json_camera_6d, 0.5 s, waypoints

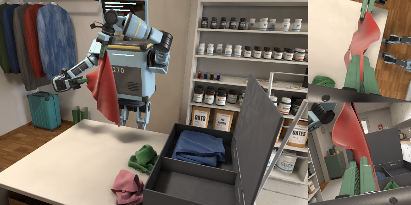R -398 -136 1199, 91 -9 -40, -36 30 -89, 4. L -286 -261 1113, -33 84 42, 31 -32 89, 3. Base. Camera 1467, 4 -94 -35
{"right": {"position": [-0.398, -0.136, 1.199], "rotation": [-0.203, -0.950, -0.238, -0.357, 0.298, -0.885], "gripper": 0.004}, "left": {"position": [-0.286, -0.261, 1.113], "rotation": [-0.890, -0.429, 0.154, 0.310, -0.322, 0.895], "gripper": 0.003}, "base": [0.000, 0.000, 0.000]}

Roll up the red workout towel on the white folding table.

{"right": {"position": [-0.390, -0.129, 1.198], "rotation": [-0.300, -0.933, -0.199, -0.359, 0.304, -0.882], "gripper": 0.020}, "left": {"position": [-0.299, -0.274, 1.113], "rotation": [-0.942, -0.244, 0.232, 0.303, -0.317, 0.899], "gripper": 0.001}, "base": [0.000, 0.000, 0.000]}
